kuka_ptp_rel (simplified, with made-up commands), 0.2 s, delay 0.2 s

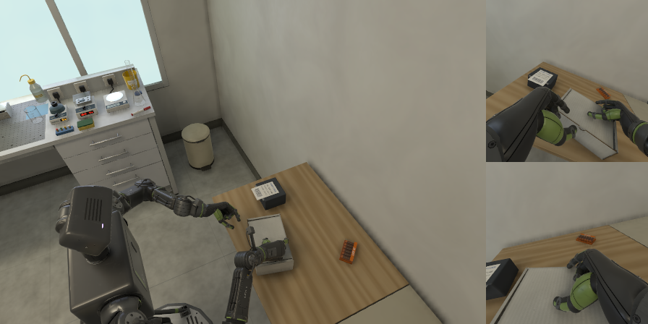R joints 45 23 -56 95 9 -58 105, 608 -14 955, 37 63 -68, 89 -46 6, 43, tips 15 9 125, 15 89 125, 6 44 74, -10 40 66, -21 39 60. L joints 31 46 -45 133 13 -68 116, 475 97 1020, 40 -71 -58, -87 -50 1, 15, tips 15 -26 124, 15 -69 125, 6 -43 74, -10 -40 66, -21 -39 59. Torso joints 461. Base. Camera 266 -598 2106, 25 66 -71, 91 -41 -5

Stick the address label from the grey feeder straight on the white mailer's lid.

R: PTP_REL {A1 0.57, A2 0.69, A3 0.68, A4 0.74, A5 1.34, A6 -0.68, A7 -0.76}
R: GRIP(47.6)
R: SET_thumb({thumb_x 4.3, thumb_y 0.6, thumb_z 0.3})
L: PTP_REL {A1 -0.12, A2 0.10, A3 0.03, A4 -0.06, A5 -0.01, A6 0.19, A7 0.03}
L: GRIP(17.1)
